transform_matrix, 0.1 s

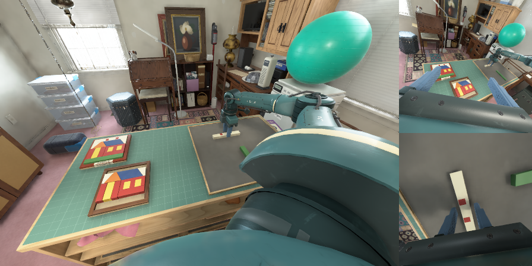R 411 -565 894, 0 0 -100, -87 49 0, 39. L 466 191 1246, 42 -85 -33, -88 -46 8, 110. Base. Head -43 39. Camera 92 -59 1355, 57 -53 -63, -68 -73 0
right matrix: -0.487 -0.874 -0.004 0.411 -0.874 0.487 -0.003 -0.565 0.004 0.002 -1.000 0.894; gripper: 0.039
left matrix: 0.219 -0.883 0.416 0.466 -0.263 -0.464 -0.846 0.191 0.940 0.075 -0.334 1.246; gripper: 0.110
base: 0.000 0.000 0.000
head: -0.752 0.679

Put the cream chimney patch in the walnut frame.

right matrix: -0.487 -0.874 -0.002 0.411 -0.874 0.487 -0.003 -0.565 0.004 0.001 -1.000 0.890
left matrix: 0.218 -0.883 0.416 0.466 -0.263 -0.464 -0.846 0.192 0.940 0.075 -0.334 1.246
